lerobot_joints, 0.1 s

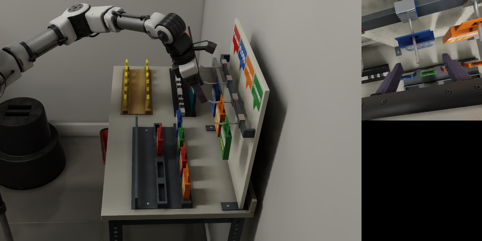R joints -48 102 76 91 -84 -84 -45, 869 9 254, 45 -1 -89, 0 -100 1, 80. Torso joints 664. Base. Camera 677 -1064 971, 10 79 -61, 99 -8 6
{"j1.pos": -47.8, "j2.pos": 102.0, "j3.pos": 76.4, "j4.pos": 90.7, "j5.pos": -83.8, "j6.pos": -83.8, "j7.pos": -44.7, "grip.pos": 73, "t1.pos": 663.5, "forward.pos": 0.0, "left.pos": 0.0, "turn_left.pos": 0.0}

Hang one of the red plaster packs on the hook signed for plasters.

{"j1.pos": -53.8, "j2.pos": 101.8, "j3.pos": 76.0, "j4.pos": 102.0, "j5.pos": -84.1, "j6.pos": -83.5, "j7.pos": -50.3, "grip.pos": 73, "t1.pos": 663.5, "forward.pos": 0.0, "left.pos": 0.1, "turn_left.pos": 0.0}
